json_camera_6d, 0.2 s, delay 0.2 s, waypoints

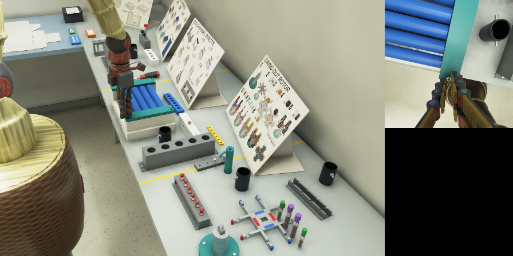R -254 -61 1364, -4 82 57, 61 47 -64, 8. Base. Camera 886, 3 -81 -59
{"arm": {"position": [-0.254, -0.061, 1.364], "rotation": [0.793, -0.327, 0.514, 0.608, 0.474, -0.637], "gripper": 0.008}, "base": [0.000, 0.000, 0.000]}

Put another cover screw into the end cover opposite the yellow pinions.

{"arm": {"position": [-0.254, -0.058, 1.366], "rotation": [0.792, -0.337, 0.509, 0.610, 0.476, -0.634], "gripper": 0.005}, "base": [0.000, -0.001, 0.000]}
